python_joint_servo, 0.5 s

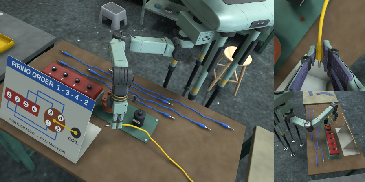R joints 12 99 -73 85 -84 96 -94, 723 326 955, 10 19 -98, 18 96 20, 14. Torso joints 592. Base. Camera 920 763 1742, -34 -56 -76, -91 38 13
arm.servo_j([0.210, 1.735, -1.269, 1.477, -1.475, 1.677, -1.643])
arm.gripper.move(0.014)
torso.move(0.592)
base.move(0.000, 0.000, 0.000)

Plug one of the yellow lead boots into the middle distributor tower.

arm.servo_j([0.383, 1.717, -1.158, 1.551, -1.000, 1.769, -1.804])
arm.gripper.move(0.000)
